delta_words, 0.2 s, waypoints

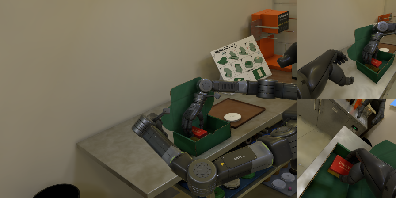R 109 836 1533, 3 100 -4, -80 0 -59, 50, tips 15 13 124, 21 78 125, 4 78 125, -13 79 122, -28 74 109. L -45 722 1383, 40 81 43, 27 35 -90, 60, tips 15 -9 125, 21 -84 126, 4 -85 125, -12 -85 122, -27 -87 109. Base. Camera 914, -6 38 92, 99 14 0

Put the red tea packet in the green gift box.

R down 25 tipaway 0 close 15t501518497i500490499m500494499r501498499l500500500 L right 0 close 1t500500500i500499500m500500500r500500500l500500500 B500500500
